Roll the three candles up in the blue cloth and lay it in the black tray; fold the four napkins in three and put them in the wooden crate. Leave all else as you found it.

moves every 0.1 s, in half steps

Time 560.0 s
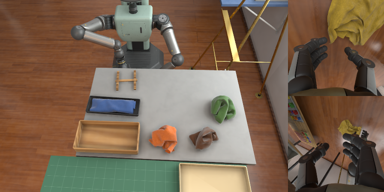C558 R452851514518584449505551586035t500473645i523525647m500525647r477525647e375754550 L492942518489596475494474404044t500531645i523470646m500470647r477470647e556820538

hold
L500498498
hold
hold
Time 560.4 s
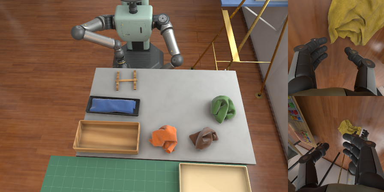C558 R452851514518584449505551586035t500473645i523525647m500525647r477525647e375754550 L491943518489596475494474404044t500531645i523470646m500470647r477470647e555821538

L500504502498498498500
L500512502m500501500
L498520502496498496500
L496528502494498494500t500499500i500501500r500501500
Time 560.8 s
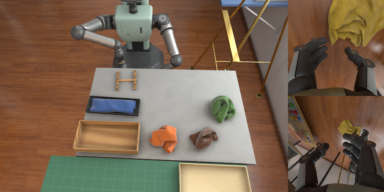C558 R452851514518584449505551586035t500473645i523525647m500525647r477525647e375754550 L491946518491596473495472404043t500531645i523470646m500470647r477470647e553823539

L496532502492498492500t500497500m500501500r500502500
L498536502492498492500t500499500m500501500
L496538500492498492500t500498500i500501500m500502500
L498538496494498494500t500494498i500504499m500504499r500504499
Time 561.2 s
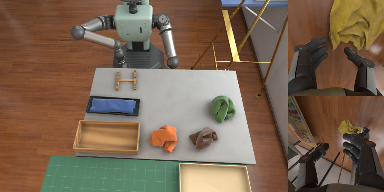C558 R452851514518584449505551586035t500473645i523525647m500525647r477525647e375754550 L491954519497595467495467406041t500530645i523471646m500472647r477472647e547829540

L497532490t500497500i500502500m500503500r500502500
L499528488t500498500i500501500m500501500r500502500
L499522488t500494499i500503500m500503499r500504499
L500516492t500500501i500502500m500501500r500501500
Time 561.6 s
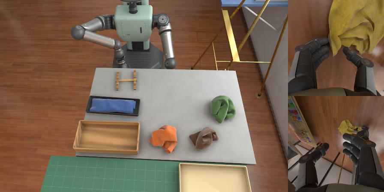C558 R452851514518584449505551586035t500473645i523525647m500525647r477525647e375754550 L490961516498594466495466406034t500526644i523473646m500474646r477475646e543834542

L500506496t500497500m500502500r500502500
Lt500502501m500500501r500499501
Lr500499500
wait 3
L502498498
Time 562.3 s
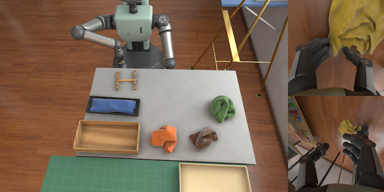C558 R452851514518584449505551586035t500473645i523525647m500525647r477525647e375754550 L490962516498594466495466406033t500526645i523475646m500475647r477475646e542834542

hold
L502500498
hold
hold
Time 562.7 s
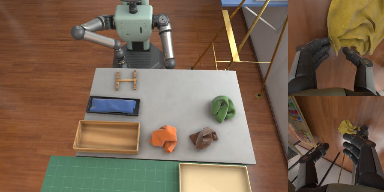C558 R452851514518584449505551586035t500473645i523525647m500525647r477525647e375754550 L491962516498594466495466406033t500526645i523475646m500475647r477475646e542834542

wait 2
Lt500498500i500501500m500503500r500502500
Lt500495500i500504500m500506500r500505500
Lt500495500
Lt500495500i500504501m500506500r500505500
Lt500495500i500504501m500506500r500505500
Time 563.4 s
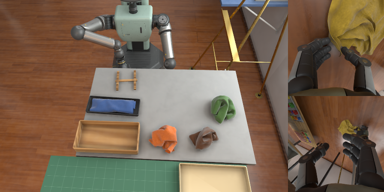C558 R452851514518584449505551586035t500473645i523525647m500525647r477525647e375754550 L491962516498594466495466406023t500522645i523478646m500481647r477480646e542834542

Lt500495500i500505500m500506500r500505500
Lt500495500i500506500m500506500r500505500
Lt500495500i500506500m500506500r500505500
Lt500495500i500505500m500506500r500505500
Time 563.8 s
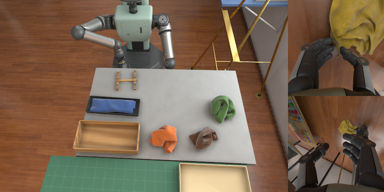C558 R452851514518584449505551586035t500473645i523525647m500525647r477525647e375754550 L491962516498594466495466406011t500516645i523484647m500488647r477485646e542834542

Lt500495500i500506500m500506500r500505500
Lt500495500i500506500m500506500r500505500
Lt500495500i500506500m500506500r500505500
Lt500495500i500506499m500506499r500505500
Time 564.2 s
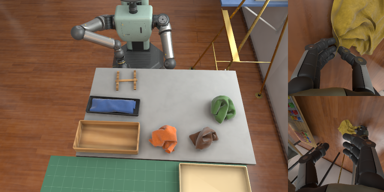C558 R452851514518584449505551586035t500473645i523525647m500525647r477525647e375754550 L491962516498594466495466406000t500512645i523491647m500494648r477491647e542834542

Lt500494500i500506500m500506499r500505500
Lt500497499i500506500m500504499r500505500
Lt500498499i500505500m500504498r500505500
Lt500495498i500501499m500506498r500501500
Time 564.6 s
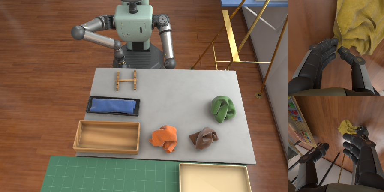C558 R452851514518584449505551586035t500473645i523525647m500525647r477525647e375754550 L491962516498594466495466406000t500511646i523497647m500493649r477497647e542834542

Lt500489495i500503498m500509496r500502498
Lt500483492i500505497m500512495r500505497
Lt500480491i500507497m500514494r500506497
Lt500481491
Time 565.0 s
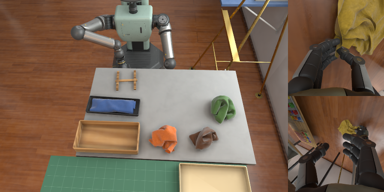C558 R452851514518584449505551586035t500473645i523525647m500525647r477525647e375754550 L491962516498594466495466406000t500509646i523502644m500492649r477501644e542834542

hold
hold
Lt500485492
hold
hold
Lm500519492
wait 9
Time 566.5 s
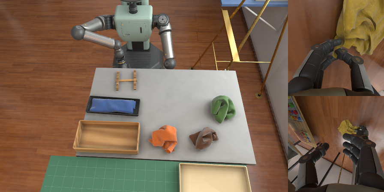C558 R452851514518584449505551586035t500473645i523525647m500525647r477525647e375754550 L491962516498594466495466406000t500504644i523505643m500489650r477503643e542834542

L502486500
L504474498500502502500
L508460496
L510450495502502504500
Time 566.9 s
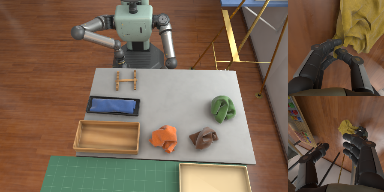C558 R452851514518584449505551586035t500473645i523525647m500525647r477525647e375754550 L491957515497594466494466406000t500504644i523505643m500489650r477503643e546831541

L512440493504502506500
L512434495504502506500
L514430495502502504500
L514428493502502504500
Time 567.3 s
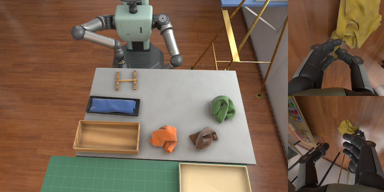C558 R452851514518584449505551586035t500473645i523525647m500525647r477525647e375754550 L494943514493595468494468405000t500504644i523505643m500489650r477503643e555821539

L514422495502502504500
L514418495502502506500
L514414495
L516412495500500504500
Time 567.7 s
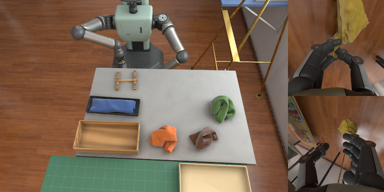C558 R452851514518584449505551586035t500473645i523525647m500525647r477525647e374754550 L497925512489595470494469405000t500504644i523505643m500489650r477503643e566810539

L516410495500500504500e538442506
L516410497500502504500e537440508
L514408497500502504500e537444512
L514410497502500506500e539448518
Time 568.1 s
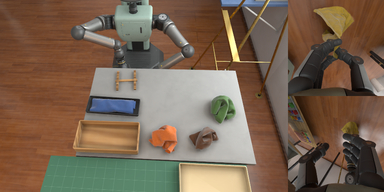C558 R452851514518584449505551586035t500473645i523525647m500525647r477525647e374754550 L501906512486594470494468405000t500504644i523505643m500489650r477503643e575797541

L514408495502500506500e537448520
L514410497500502504500e533450520
L512410499500502504500e529450518
L512408499500502504500
